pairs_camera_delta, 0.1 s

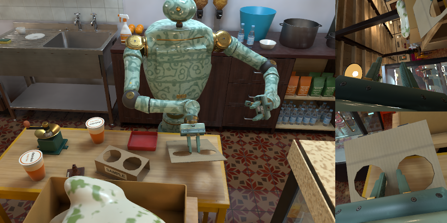R 121 174 1158, 6 93 -37, -100 4 -6, 26. L 380 7 1126, -63 27 -73, 25 96 14, 44. Base. Camera 936, 0 -82 -57

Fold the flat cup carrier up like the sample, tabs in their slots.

R: position x=+19 y=-30 z=-15 rotation rx=-9.6 ry=-4.5 rz=-5.0 grip=-6 | L: position x=-13 y=+11 z=-3 rotation rx=+0.0 ry=+0.0 rz=-0.1 | base forward=+0 left=+0 turn_left=+0.0
